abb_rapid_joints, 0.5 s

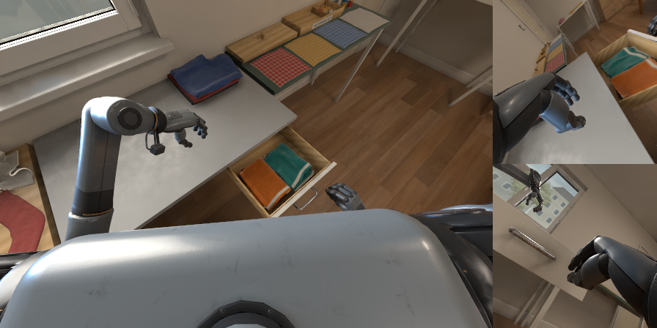R joints 8 68 -102 77 62 98 -9, 278 -375 679, 74 48 -47, 40 25 88, 4, tips 17 37 124, 24 57 125, 6 57 125, -14 57 121. L joints 2 31 1 125 -125 85 157, 436 135 909, 4 -5 -100, -67 74 -6, 34, tips 17 -21 124, 26 -72 125, 6 -72 125, -15 -72 121. Torso joints 622. Base. Head -5 64. Camera 112 -5 1356, 44 -4 -90, -9 -100 0
T_ROB_R: MoveAbsJ [7.9,67.6,-102.4,76.8,62.4,98.2,-9.2], vmax, fine, tool0;
T_ROB_R: g_MoveTo 4.1;
T_ROB_R: Set_thumb [16.7,36.7,123.6];
T_ROB_R: Set_index [24.4,57.1,124.6];
T_ROB_R: Set_middle [5.6,57.4,124.7];
T_ROB_R: Set_ring [-13.5,57.5,120.8];
T_ROB_L: MoveAbsJ [2.1,30.9,0.9,125.3,-125.2,85.0,157.0], vmax, fine, tool0;
T_ROB_L: g_MoveTo 34.4;
T_ROB_L: Set_thumb [16.9,-21.2,123.6];
T_ROB_L: Set_index [25.8,-72.1,124.6];
T_ROB_L: Set_middle [5.6,-72.0,124.6];
T_ROB_L: Set_ring [-14.8,-71.9,120.7];
Set_torso [622.4];
Set_base [0.0,0.0,0.0];
Set_head [-4.9,63.9];

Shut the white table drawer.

T_ROB_R: MoveAbsJ [8.4,67.9,-102.1,77.7,62.5,97.0,-9.6], vmax, fine, tool0;
T_ROB_R: Set_thumb [16.6,36.7,123.1];
T_ROB_R: Set_index [24.3,57.3,124.6];
T_ROB_R: Set_middle [5.6,57.5,124.1];
T_ROB_R: Set_ring [-14.0,57.9,120.8];
T_ROB_L: MoveAbsJ [2.2,30.9,0.9,125.3,-125.3,85.0,157.1], vmax, fine, tool0;
T_ROB_L: g_MoveTo 34.2;
T_ROB_L: Set_thumb [17.0,-21.3,123.6];
T_ROB_L: Set_index [25.7,-72.6,124.7];
T_ROB_L: Set_middle [5.6,-71.9,124.6];
T_ROB_L: Set_ring [-14.3,-72.0,120.7];
